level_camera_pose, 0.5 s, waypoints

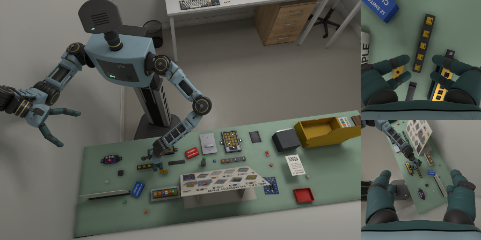R -474 655 310, 62 76 -16, -29 4 -96, 112, tips 19 -66 131, 19 66 131, -19 66 131, -19 -66 131. L -237 1170 309, -34 93 -12, -35 -1 94, 36, tips 19 26 111, 19 -26 110, -19 -26 110, -19 26 110. Base. Camera 2055, -6 89 45, 100 6 0
R381664327562576484471504404112t500500500i500500500m500500500r500500500 L441793327466593488465499594036t500500500i500500500m500500500r500500500 B500500500

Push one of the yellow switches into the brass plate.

R381664328563576484471504404112 L441800326461592496489500599035t500501500i500499500m500499500r500502501
